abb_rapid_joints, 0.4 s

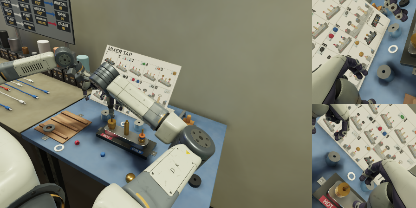R joints 78 13 -70 104 46 -97 68, 532 53 143, 1 0 -100, 98 20 1, 43, tips 15 18 124, 24 75 125, 7 76 125, -10 39 65, -22 39 59. L joints 69 53 -59 96 80 -67 -2, 606 231 109, 0 0 -100, -76 65 0, 51, tips 15 -14 124, 24 -80 126, 6 -80 125, -10 -40 66, -22 -39 59. Torso joints 640. Base. Camera 38 -308 576, 79 31 -53, 43 -89 12
T_ROB_R: MoveAbsJ [77.7,13.4,-70.3,104.4,45.6,-97.2,67.7], vmax, fine, tool0;
T_ROB_R: g_MoveTo 42.9;
T_ROB_R: Set_thumb [15.0,17.8,124.1];
T_ROB_R: Set_index [23.7,75.5,125.2];
T_ROB_R: Set_middle [6.5,76.0,124.9];
T_ROB_R: Set_ring [-9.7,39.4,64.8];
T_ROB_R: Set_little [-21.7,39.2,59.3];
T_ROB_L: MoveAbsJ [68.5,52.6,-59.2,95.5,79.5,-67.3,-2.3], vmax, fine, tool0;
T_ROB_L: g_MoveTo 51.5;
T_ROB_L: Set_thumb [14.9,-13.6,124.2];
T_ROB_L: Set_index [23.6,-80.2,125.6];
T_ROB_L: Set_middle [6.2,-79.9,125.4];
T_ROB_L: Set_ring [-9.7,-39.9,66.4];
T_ROB_L: Set_little [-21.6,-39.1,59.4];
Set_torso [640.3];
Set_base [0.0,0.0,0.0];

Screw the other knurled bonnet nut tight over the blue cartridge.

T_ROB_R: MoveAbsJ [75.4,31.7,-64.0,117.8,54.6,-92.5,55.8], vmax, fine, tool0;
T_ROB_R: g_MoveTo 43.0;
T_ROB_R: Set_thumb [14.8,17.3,124.4];
T_ROB_R: Set_index [23.6,75.4,125.2];
T_ROB_R: Set_middle [6.5,75.9,124.9];
T_ROB_R: Set_ring [-10.4,40.1,65.9];
T_ROB_R: Set_little [-21.5,39.2,58.8];
T_ROB_L: MoveAbsJ [66.7,46.6,-62.0,95.3,72.8,-64.6,3.3], vmax, fine, tool0;
T_ROB_L: Set_thumb [15.0,-13.3,124.2];
T_ROB_L: Set_index [23.7,-80.1,125.6];
T_ROB_L: Set_ring [-9.7,-39.9,66.5];
T_ROB_L: Set_little [-21.3,-38.8,60.1];
